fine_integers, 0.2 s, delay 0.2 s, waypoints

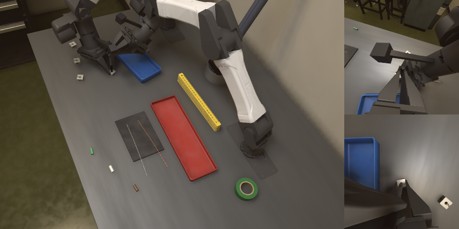R 349 -146 15, -15 35 -92, 91 42 1, 19. L 345 -143 100, 76 9 -64, 11 -99 0, 7. Camera 560 558 858, -32 -45 -83, -89 45 10
34905,-14571,1492,-15023,-23599,-3100,1941,34526,-14344,10028,-27980,-1561,-13050,684

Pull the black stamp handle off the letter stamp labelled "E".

34300,-14358,1717,-14870,-23363,-3017,947,34089,-14124,10272,-28083,-1577,-12752,0
